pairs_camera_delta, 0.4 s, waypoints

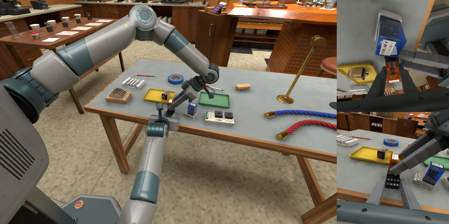R 8 13 833, 19 -24 95, 98 13 -16, 39. L 17 -35 836, -64 50 59, -19 64 -75, 34. Camera 563, -1 -77 -64

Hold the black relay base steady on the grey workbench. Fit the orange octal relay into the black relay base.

R: position x=+0 y=+0 z=+0 rotation rx=+0.0 ry=-0.1 rz=+0.1 grip=-39 | L: position x=+0 y=+13 z=+11 rotation rx=-0.4 ry=+0.7 rz=-0.8 grip=-34
